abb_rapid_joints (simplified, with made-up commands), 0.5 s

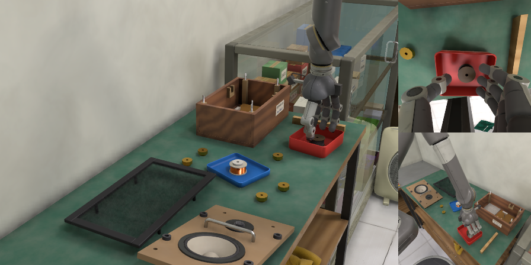R joints 5 43 -31 130 52 24 24, 380 -229 62, -2 -5 -100, -41 -91 5, 58, tips 0 -42 176, 30 40 178, 0 39 178, -30 40 178. Torso joints 844. Base. Camera 378 1218 683, 22 -88 -41, -97 -24 -1
MoveAbsJ [4.6,42.6,-31.2,130.0,51.7,24.2,23.6], v10, fine, tool0;
g_MoveTo 57.9;
Set_thumb [0.0,-41.9,175.8];
Set_index [30.3,39.7,177.8];
Set_middle [0.0,39.3,178.1];
Set_ring [-30.3,40.0,177.6];
Set_torso [843.7];
Set_base [0.0,0.0,0.0];

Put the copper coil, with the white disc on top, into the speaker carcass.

MoveAbsJ [-14.5,38.7,-43.6,128.6,39.1,36.1,42.4], v200, fine, tool0;
g_MoveTo 58.6;
Set_thumb [0.0,-42.6,175.9];
Set_index [30.3,40.3,177.8];
Set_middle [0.0,39.9,178.1];
Set_ring [-30.3,40.5,177.7];
